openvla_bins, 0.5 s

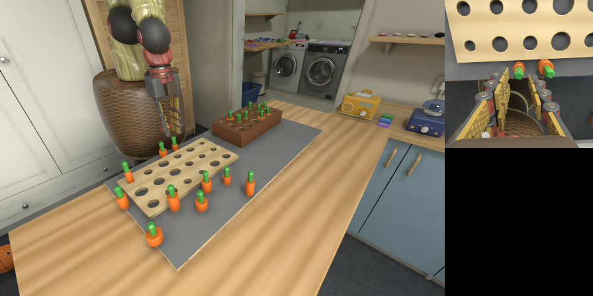R -175 -66 683, 2 83 55, -68 41 -60, 29. Camera 419, -2 -83 -55

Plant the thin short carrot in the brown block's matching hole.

129 146 140 127 127 129 0
